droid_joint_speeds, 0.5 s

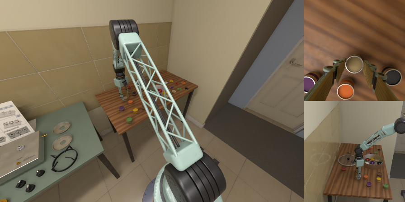R joints 10 56 79 0 46 -28, 942 -167 53, 0 0 -100, 31 -95 0, 55. Torso joints 151. Base. Camera 46 157 769, 59 -47 -65, -62 -78 0

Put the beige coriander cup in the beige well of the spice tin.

[0.02, -0.18, 0.14, 0.00, 0.04, -0.02, 0.79, 0.000, 0.000, 0.000, 0.000]
